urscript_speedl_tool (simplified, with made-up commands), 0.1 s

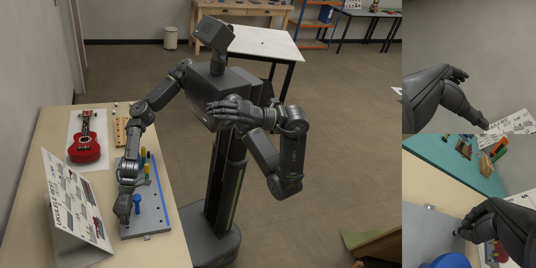R -206 951 712, 0 100 1, -12 1 -99, 8, tips 13 29 105, 20 49 106, 5 50 105, -9 36 47, -18 35 42. L 89 412 666, -81 53 25, 59 75 31, 81, tips 13 10 103, 18 -89 104, 3 -90 105, -11 -90 102, -24 -88 86. Base. Camera 1844, 5 58 81, 100 -9 0

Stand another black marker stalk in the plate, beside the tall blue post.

right: speedl(in_tool([0.000, -0.003, 0.024, 0.00, 0.00, 0.00]), a=5)
right: rq_move(255)
right: set_thumb([0.000, 0.000, 0.000])
right: set_index([0.000, 0.000, 0.000])
right: set_middle([0.000, 0.000, 0.000])
right: set_ring([0.000, 0.000, 0.000])
right: set_little([0.000, 0.000, 0.000])
left: speedl(in_tool([0.000, 0.000, 0.000, 0.00, 0.00, 0.00]), a=5)
left: rq_move(0)
left: set_thumb([0.000, 0.000, 0.000])
left: set_index([0.000, 0.000, 0.000])
left: set_middle([0.000, 0.000, 0.000])
left: set_ring([0.000, 0.000, 0.000])
left: set_little([0.000, 0.000, 0.000])
set_base([0.000, 0.000, 0.00])
